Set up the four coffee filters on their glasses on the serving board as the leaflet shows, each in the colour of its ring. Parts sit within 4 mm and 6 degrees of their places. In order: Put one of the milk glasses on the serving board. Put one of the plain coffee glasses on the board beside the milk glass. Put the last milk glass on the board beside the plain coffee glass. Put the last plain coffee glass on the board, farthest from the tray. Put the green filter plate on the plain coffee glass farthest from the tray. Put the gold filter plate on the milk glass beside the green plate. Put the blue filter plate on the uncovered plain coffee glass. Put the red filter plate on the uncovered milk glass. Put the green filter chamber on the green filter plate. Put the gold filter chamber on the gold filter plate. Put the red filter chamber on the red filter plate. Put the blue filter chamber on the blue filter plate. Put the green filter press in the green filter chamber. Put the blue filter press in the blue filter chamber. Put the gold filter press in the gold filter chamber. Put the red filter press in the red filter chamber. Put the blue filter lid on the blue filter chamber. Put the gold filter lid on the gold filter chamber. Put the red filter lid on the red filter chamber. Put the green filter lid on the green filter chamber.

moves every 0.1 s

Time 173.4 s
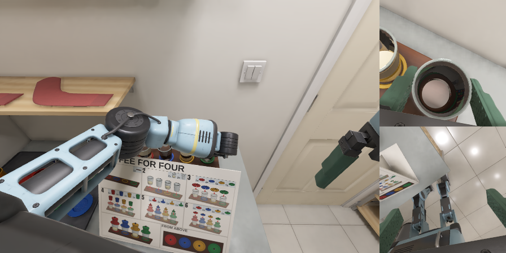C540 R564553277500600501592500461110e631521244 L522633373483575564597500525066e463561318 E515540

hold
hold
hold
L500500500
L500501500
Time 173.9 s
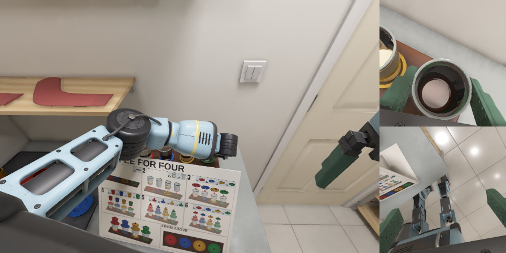C540 R564553277500600501592500461110e631521244 L522634373483574565597500525066e463562318 E515540

hold
hold
L500501500500500500516
hold
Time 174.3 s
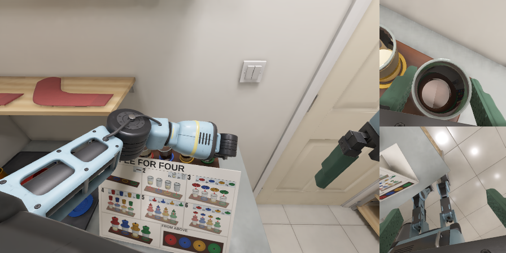C540 R564553277500600501592500461110e631521245 L522635373483574565597500525074e463562318 E515540

hold
hold
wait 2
L501491500e500491502
L500480499
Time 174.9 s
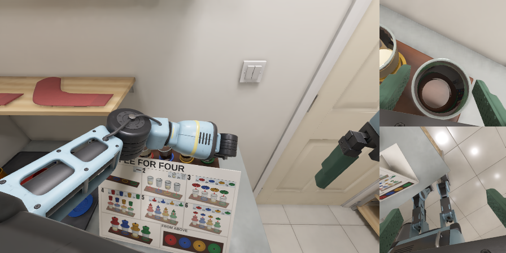C540 R564553277500600501592500461110e631521244 L522633373483574565597500525082e463561318 E515540

L494469495498496499500
L487462490496491499522
L480459483494489498500
L473462477491489497500
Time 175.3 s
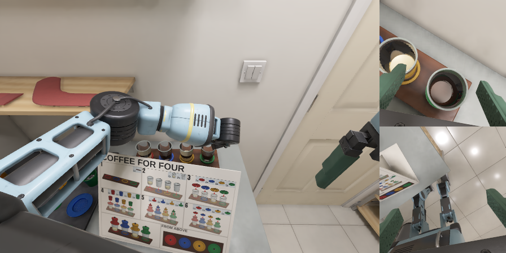C540 R564553277500600501592500461110e631521244 L517618369478578559594500535100e456551321 E515540

L469464474490489496500
L467466472490489495500
L466467472490489495500e461479502
L465468472490490495500
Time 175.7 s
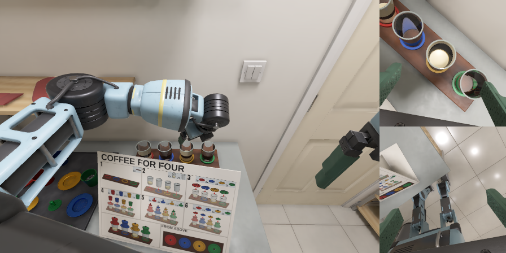C540 R564553277500600501592500461110e631521244 L502602357476587543587499550104e440541323 E515540

L464469472490491494500
L462471473490491494500
L460473473490492494500
L460475473491492494500
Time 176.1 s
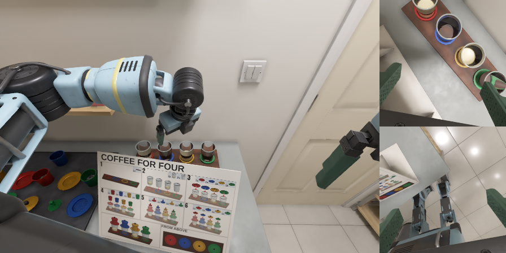C540 R564553277500600501592500461110e631521244 L486589344480594527580499561104e420536320 E515540

L459478472491491494500
L457482471491490494500
L457485470492490493500e450497476
L456488470493490494500
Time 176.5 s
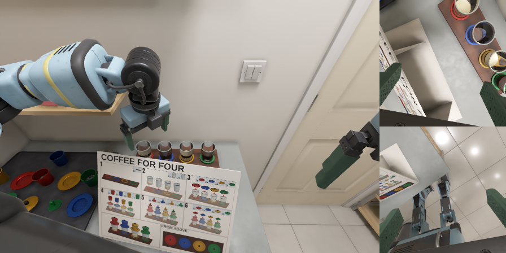C540 R564553277500600501592500461110e631521244 L468581332487598514570499571104e398534312 E515540

L455491471494490494500
L453496473494489494500
L451499477496487496500
L449503481497486497500
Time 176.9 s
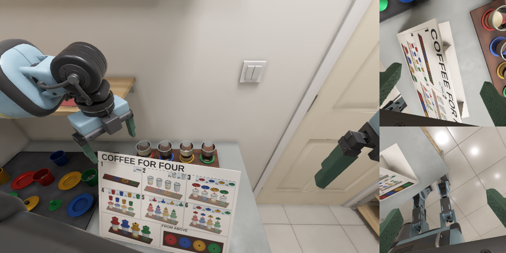C540 R564554277500600501592500461110e631521244 L447578321494600505557499582104e377538296 E515540

L448508485497486498500
L448512488498486499500
L449515492499486500500
L449517494500486501500
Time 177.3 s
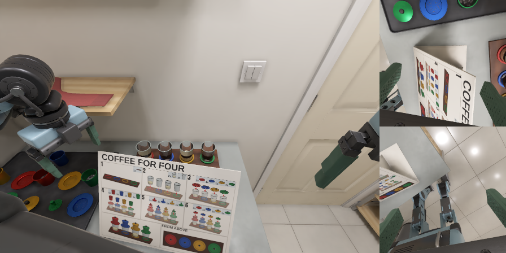C540 R564554277500600501592500461110e631521244 L424583315496600502538500592104e362544274 E515540

L450520496500485502500
L451523498501485502500
L453527499501486503500e491509465
L454529500500485504500e493509469
